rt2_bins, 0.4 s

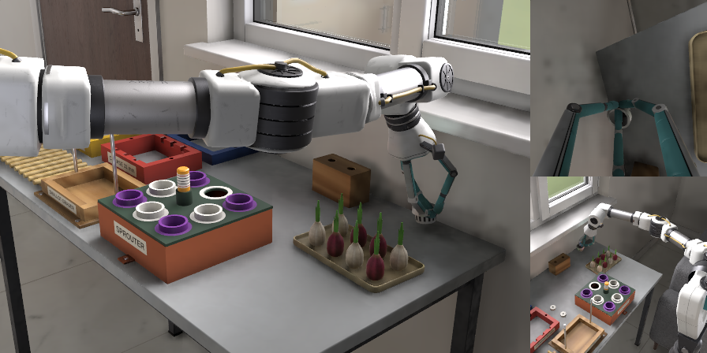R 870 -283 48, 39 -10 -91, -65 67 -35, 2, tips 0 -7 199, 6 3 199, -8 4 200. Base. Camera -128 -1004 605, 59 72 -38, 78 -63 0

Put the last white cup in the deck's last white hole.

0 80 166 159 128 127 128 255 128 128 128 128 130 128 128 128 128 128 128 128
